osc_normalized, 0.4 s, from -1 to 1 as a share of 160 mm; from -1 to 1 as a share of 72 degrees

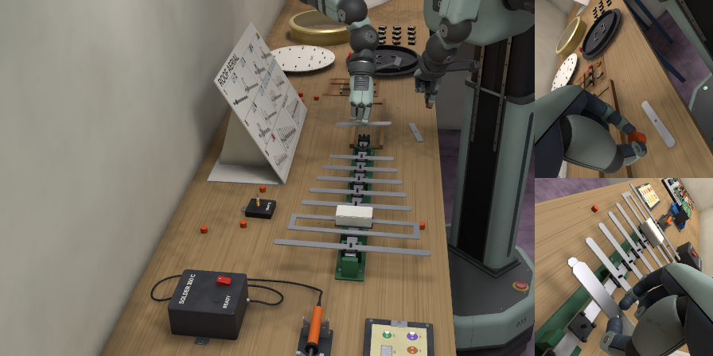R 456 36 917, 0 -3 -100, 70 71 -2, 5, tips 15 26 91, 15 50 91, 6 37 56, -8 35 50. L 255 52 924, -1 1 -100, 49 87 0, 4, tips 13 -28 104, 13 -50 105, 6 -38 53, -8 -36 47. Base. Camera 1447 1110 1638, -47 -72 -51, -82 57 -5

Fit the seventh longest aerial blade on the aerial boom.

[0.019, -0.001, -0.229, -0.044, -0.023, 0.004, 1.00, 0.000, 0.000, 0.000, 0.000, 0.000, 0.000, 0.000, 0.000, 0.000, 0.000, 0.000, 0.000, 0.002, 0.001, -0.001, 0.000, 0.000, 0.000, 1.00, 0.000, 0.000, 0.000, 0.000, 0.000, 0.000, 0.000, 0.000, 0.000, 0.000, 0.000, 0.000, 0.000, 0.000, 0.000]
